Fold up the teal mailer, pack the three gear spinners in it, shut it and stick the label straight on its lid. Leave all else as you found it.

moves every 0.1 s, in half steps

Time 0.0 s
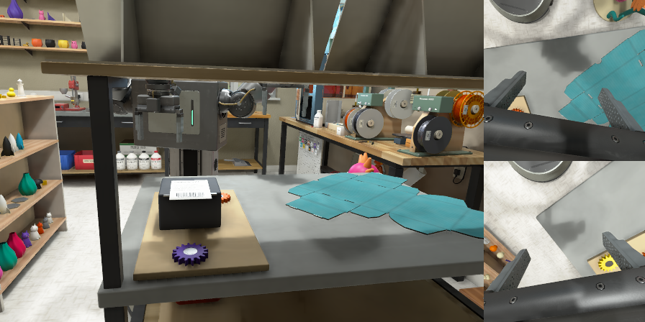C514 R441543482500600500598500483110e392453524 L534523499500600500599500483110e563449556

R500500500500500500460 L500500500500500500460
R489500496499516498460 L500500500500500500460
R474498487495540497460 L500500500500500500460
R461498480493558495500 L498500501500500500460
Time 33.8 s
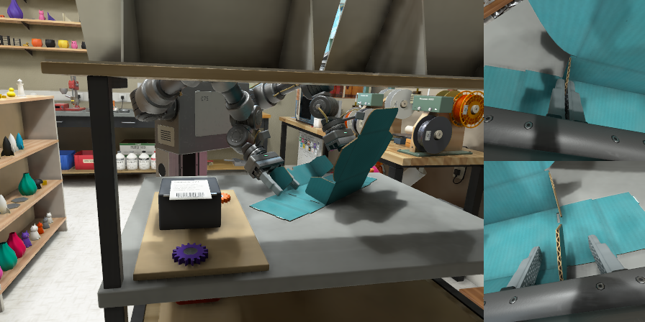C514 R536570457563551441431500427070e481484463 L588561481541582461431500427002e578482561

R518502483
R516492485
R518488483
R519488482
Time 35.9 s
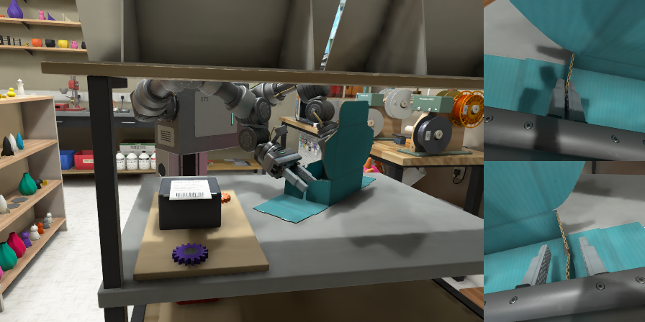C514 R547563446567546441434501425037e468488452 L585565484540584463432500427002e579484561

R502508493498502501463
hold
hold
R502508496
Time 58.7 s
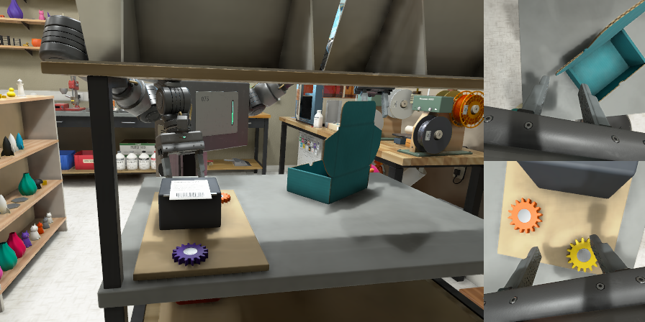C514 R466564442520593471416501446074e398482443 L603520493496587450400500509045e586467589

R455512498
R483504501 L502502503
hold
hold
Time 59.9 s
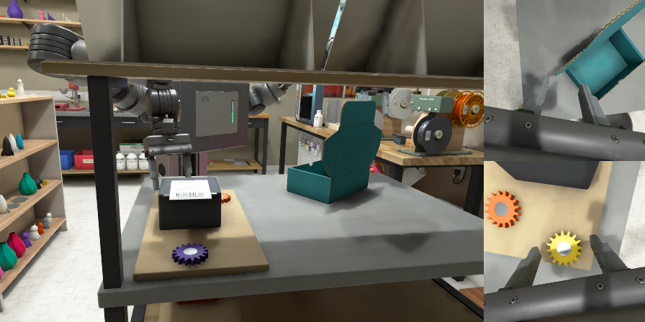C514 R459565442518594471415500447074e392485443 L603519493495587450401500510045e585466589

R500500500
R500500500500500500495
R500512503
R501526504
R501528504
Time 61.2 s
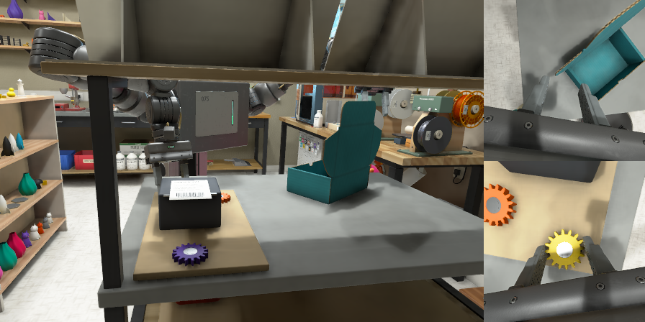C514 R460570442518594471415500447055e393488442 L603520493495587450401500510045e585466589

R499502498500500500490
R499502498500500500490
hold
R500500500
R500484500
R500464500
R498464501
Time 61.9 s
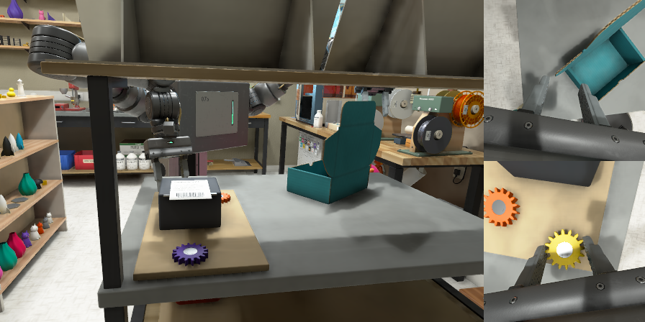C514 R460565442519594471415500447055e393486443 L603520493495587451401500510045e585467589

hold
R500496500
hold
hold
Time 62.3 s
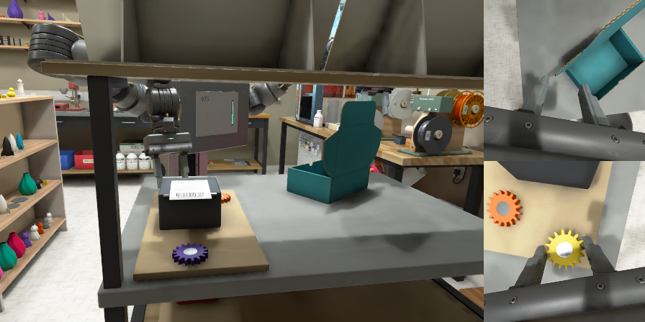C514 R460564442518594471415500447055e392485443 L603520493495587451401500510045e585466589

hold
hold
R529492510500498500500e534476501
R560484521500494500500e567458500
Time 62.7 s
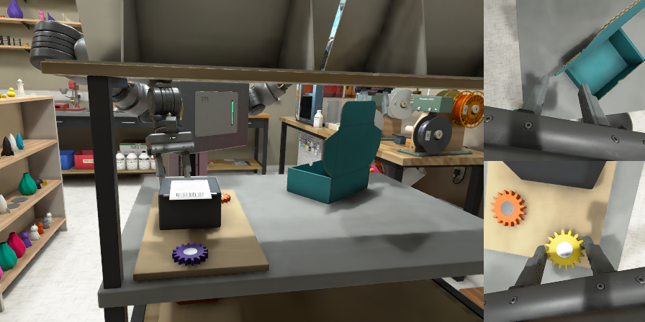C514 R463564443519594471416500446055e394484443 L602519493496587451401501510045e585467589

R590476533500488500500e597446502
R604472540500486500500
R611470542500486500500
R613472543502486499500
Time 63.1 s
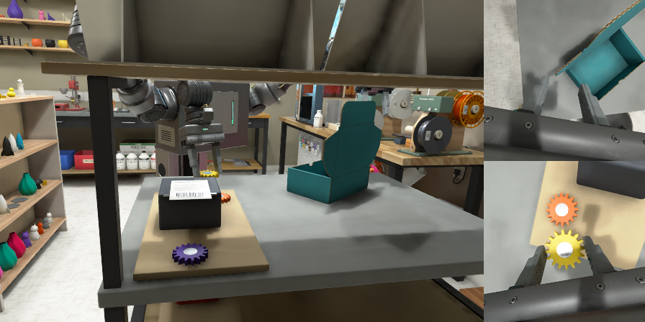C514 R483558451521594473421499439055e415474444 L603520493495587450400500510045e585467589

R616472543502486499500e610464525
R617474545500486500500e609468531
R616476543499486498500e604474534
R617478545499484498500e601484537
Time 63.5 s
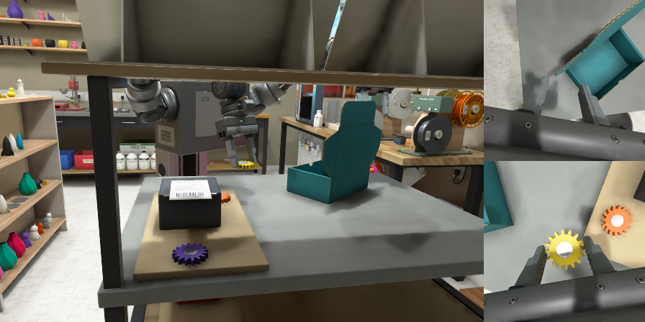C514 R507553459523594475427500431055e437467450 L603520493495587450400500510045e585467589

R616480543500484500500e597490538
R619482543502484499500e596494544
R619484543500486497500
R617488545499486498500
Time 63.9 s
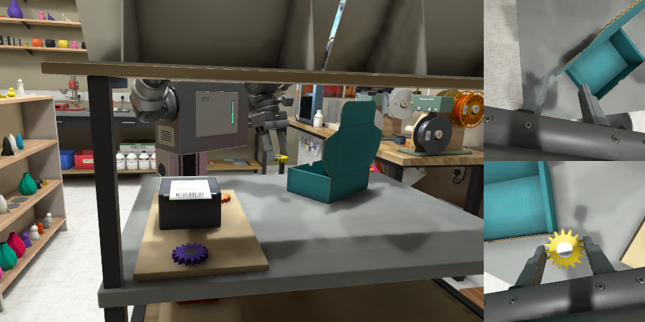C514 R531550468526594478435500424055e457466458 L603520493495587451401500510045e585467589

R616490543499486498500
R618494542500486500500
R618498542500486497500
R615500541500486497500
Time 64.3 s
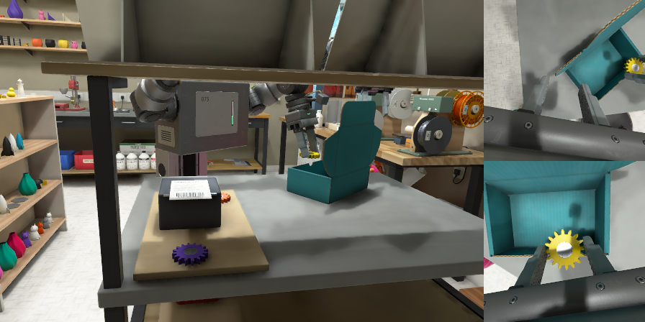C514 R555549476528594481443500418055e476469470 L603520493495587450401500510045e585467589

R604502537499486498500e576520570
R589502531499488498500e565518566
R553502519
hold
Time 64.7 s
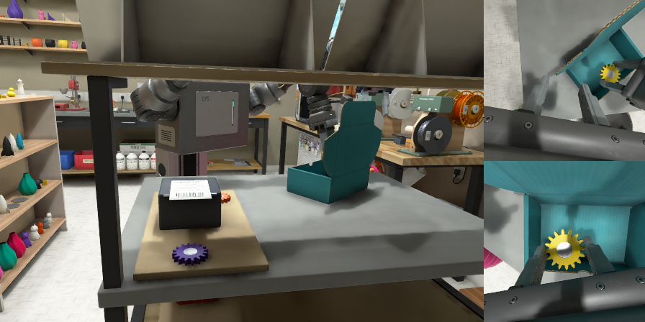C514 R570549482529594482449500414055e489472482 L603520494495587450400500510045e585466589

hold
hold
hold
hold
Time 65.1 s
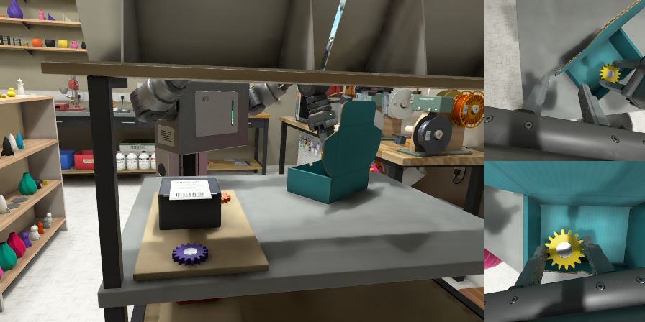C514 R570549482530594482448500414055e489472482 L603520493495587450401500510045e585467589

R502500499
R502500499
hold
hold
hold
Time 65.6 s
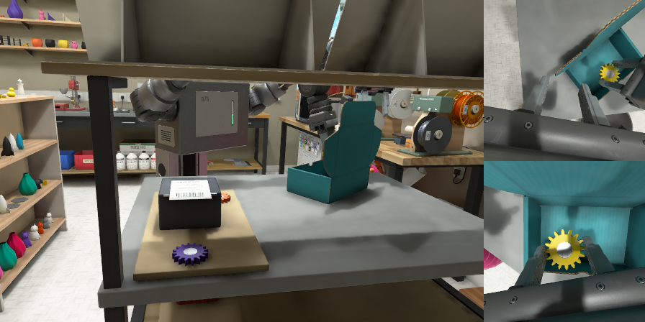C514 R570549481530594482448500414055e489473482 L603520493495587450401500510045e585467589

R500536500
R500572497
R500596497
R502590496
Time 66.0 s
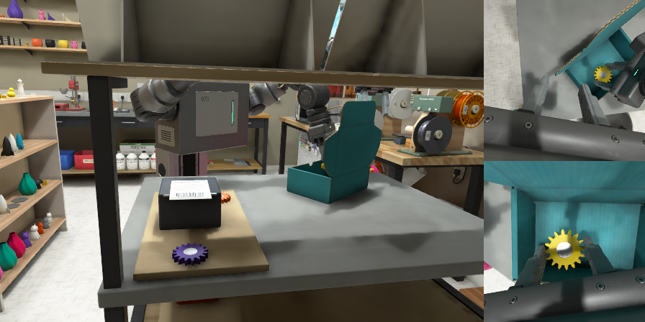C514 R570561481530594482448500414055e492479479 L603520493495587450401500510045e585467589

R500570500
R498542501500500500500
R498518501
hold
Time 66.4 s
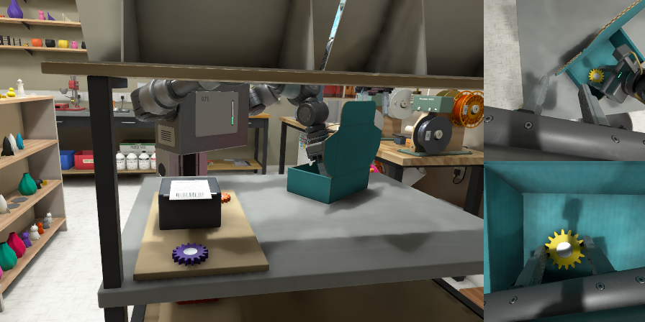C514 R570571481529594482448500414055e493486478 L603520493495587450401500510045e585466589

hold
hold
R500498500500500500510
R500490500
R500458500
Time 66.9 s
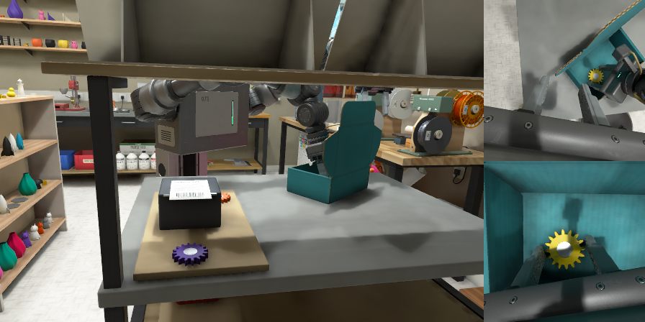C514 R570571481529594482448500414065e493485478 L603520493495587450401500510045e585467589

R496422498
R473406488500504500500
R443412474499508498500e441432478
R411440456499514498500e421442453
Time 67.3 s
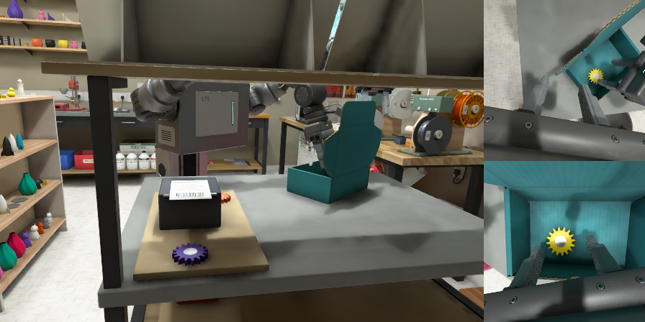C514 R565555479530594481446500416065e487475477 L603520494495587450401500510045e585467589

R388466443499518498500e409458434
R380488437499518498500e404472428
R379496435499518498509
R380502437499518498500
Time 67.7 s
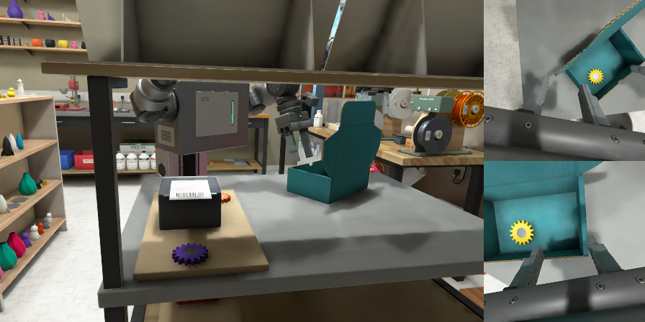C514 R542550467529593477437500423065e467468463 L603520493495587451401500510045e585467589

R379508435497520500500
R381516431496520498500
R384522431496520498500e400508452
R385530430499518498500e401516456
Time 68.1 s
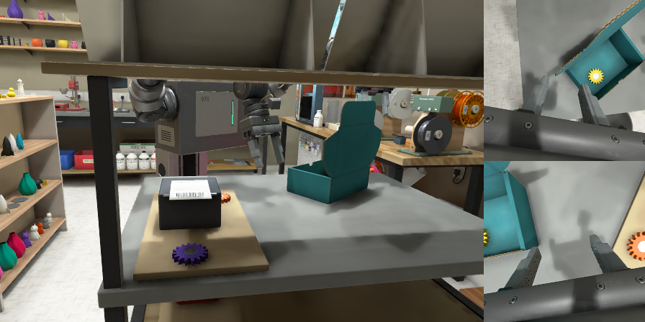C514 R518553454527592471427500432074e447469452 L603520493495587450401500510045e585467589

R390534432499518498500
R395540436497518500500
R403544439497516500500
R422540450497514500500
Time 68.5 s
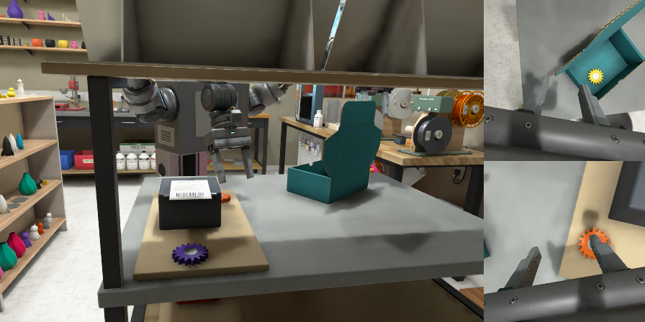C514 R497560441525591467419500441074e428475444 L602519493495587450401500510045e585467589

R439532459499512498500
R464520477e468514492
hold
R500500500498500501500
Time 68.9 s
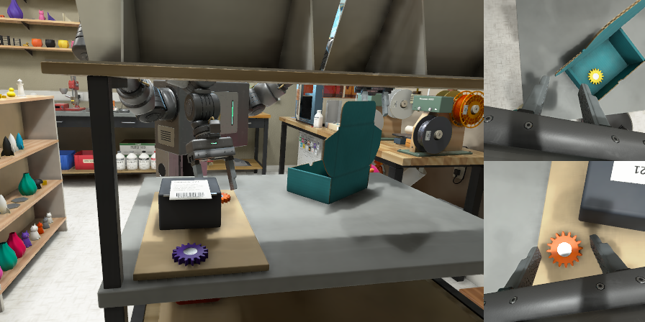C514 R489565435524591465416501446074e420479441 L602519493495587451401500510045e585467589

hold
hold
R500514500500500500494
R500528500
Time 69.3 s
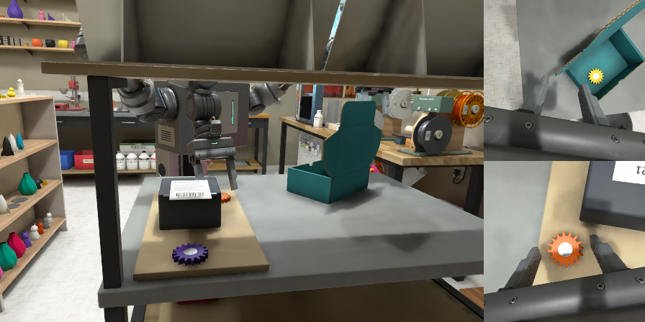C514 R489566435523590464416500446074e421479441 L603520493495587450401500510045e585467589

R501528502
R501516502
hold
hold
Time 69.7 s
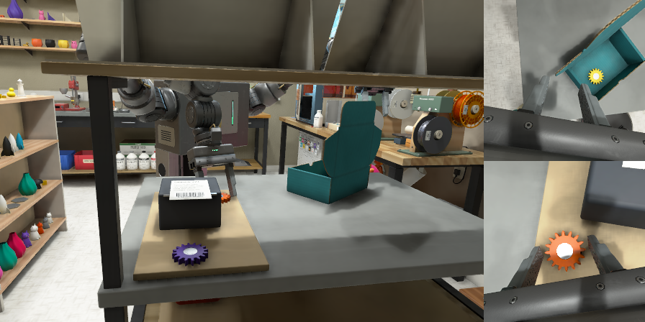C514 R489569436523590464416500446068e422481440 L603520493495587450401500510045e585467589

hold
R500502500500500500460
R500502500501500502460
R500502500501500502460
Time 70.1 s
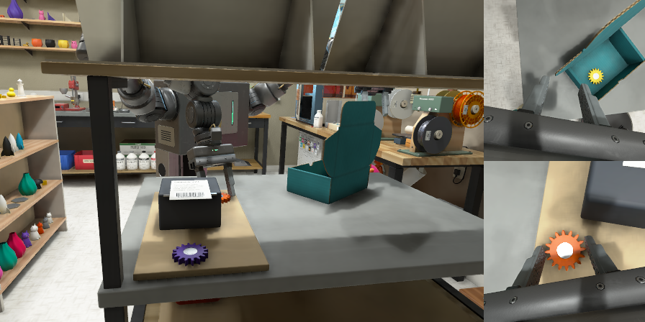C514 R489569436523590464416500446056e422481440 L603520493495587450401500510045e585467589

R499502498500500500460
R499502498500500500490
R499502498500500500490
R499502498500500500490
hold
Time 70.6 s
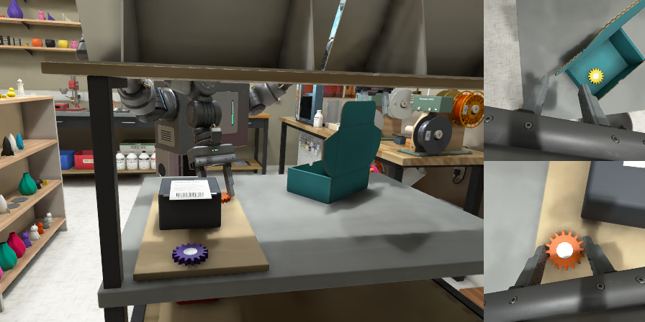C514 R489569436523590464416500445055e422482440 L603520493495587450401500510045e585467589

R499490498
R499470498
R500462500
R500474503
